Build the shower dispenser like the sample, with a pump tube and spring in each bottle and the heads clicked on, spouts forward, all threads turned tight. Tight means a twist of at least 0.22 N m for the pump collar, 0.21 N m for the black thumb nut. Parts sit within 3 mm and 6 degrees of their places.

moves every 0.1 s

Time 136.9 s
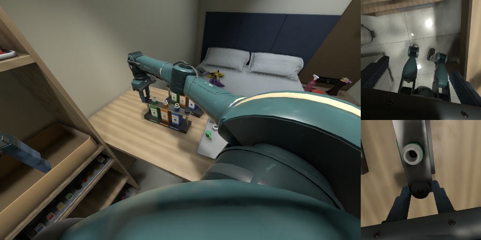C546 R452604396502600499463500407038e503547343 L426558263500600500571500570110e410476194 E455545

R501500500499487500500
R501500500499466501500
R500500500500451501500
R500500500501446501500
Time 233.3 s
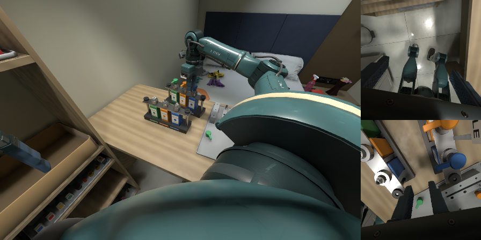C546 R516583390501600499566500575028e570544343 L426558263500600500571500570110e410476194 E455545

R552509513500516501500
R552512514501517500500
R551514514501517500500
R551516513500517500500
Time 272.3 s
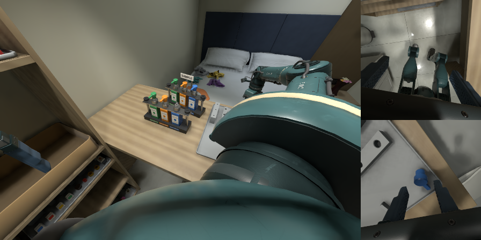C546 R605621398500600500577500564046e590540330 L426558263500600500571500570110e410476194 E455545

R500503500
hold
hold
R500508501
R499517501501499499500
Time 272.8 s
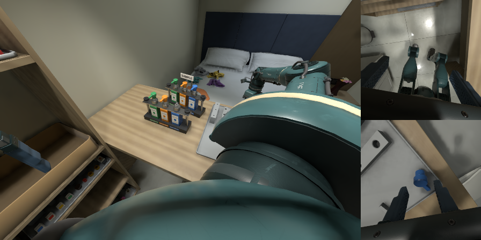C546 R605621399500600500577500564046e589541330 L426558263500600500571500570110e410476194 E455545

R499521501
R500519500
R500515500
R500511500
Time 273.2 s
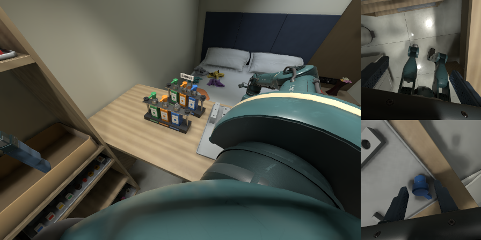C546 R605630399501600501576499565046e587545332 L426558263500600500571500570110e410476194 E455545

R500506500
hold
hold
hold
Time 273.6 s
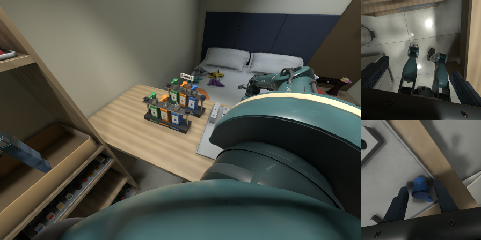C546 R605631399501600501576499565046e586546333 L426558263500600500571500570110e410476194 E455545

R500494500
R500488500
R501482500
R500479499
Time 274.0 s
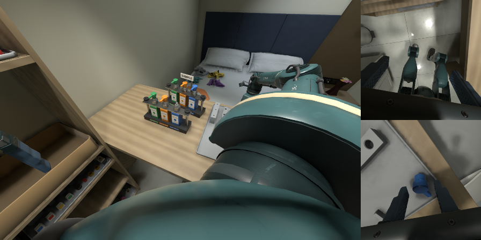C546 R605626399501600501576499565046e588543331 L426558263500600500571500570110e410476194 E455545

R500481499
R500486500
R501493500
hold
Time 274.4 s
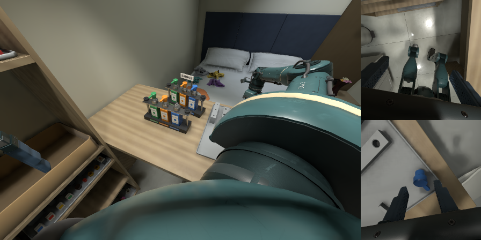C546 R605621398501600501576499565046e590540330 L426558263500600500571500570110e410476194 E455545

hold
R500495500
R500490500
R500493500499500501500
R500500500
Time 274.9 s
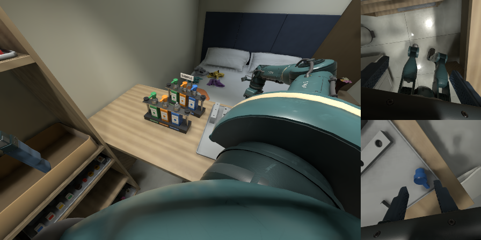C546 R605618398500600500576500565046e591539329 L426558264500600500571500570110e410476195 E455545

R499506501
R500508500
hold
R500502500
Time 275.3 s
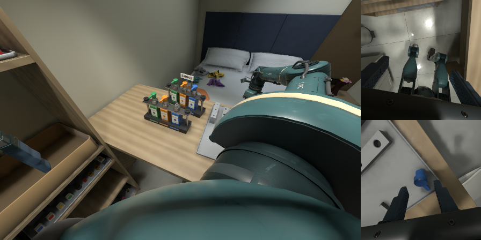C546 R605620399500600500576500565046e590541330 L426558263500600500571500570110e410476194 E455545

hold
hold
R500509500500499500500
R500518499
R500522499500499499500
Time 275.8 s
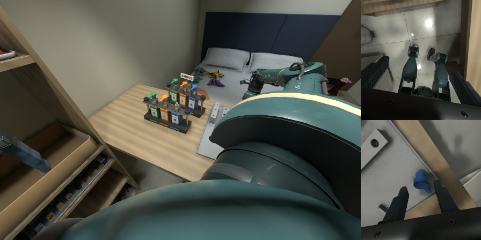C546 R605624398500600500576501565046e589542331 L426558263500600500571500570110e410476194 E455545

R500520500
R500516500
R500512500
hold
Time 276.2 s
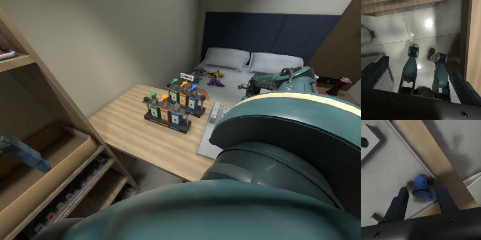C546 R605631398500600500575500566046e586546333 L426558263500600500571500570110e410476194 E455545

R500502500
hold
hold
R500494500
R500488500
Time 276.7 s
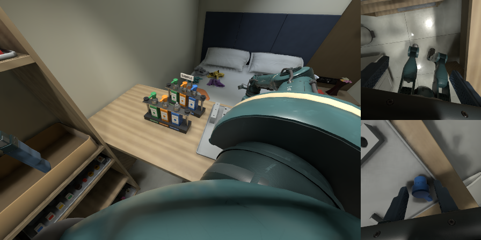C546 R605630398500600500575500566046e586546333 L426558263500600500571500570110e410476194 E455545

R500481501
R500477501
R500479500
R500484500
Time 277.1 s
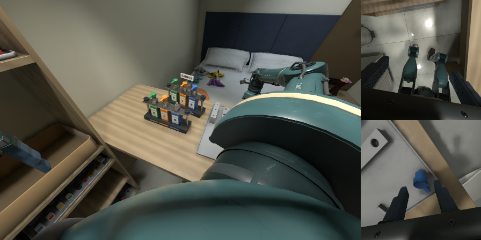C546 R605622399501600500575500566046e589541331 L426558263500600500571500570110e410476194 E455545

R500492500
hold
hold
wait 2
R500495501504500503500
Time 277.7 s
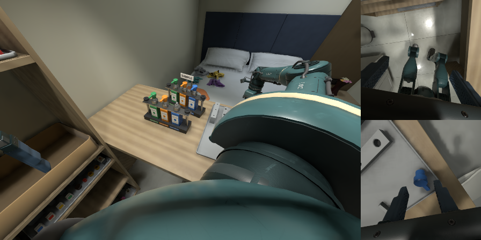C546 R605621399500600500575500566046e590540330 L426558263500600500571500570110e410476194 E455545

R500491501509501507500
R502489498517502513500e523476475
R503492495523503517500e528478466
R505500494524504517500
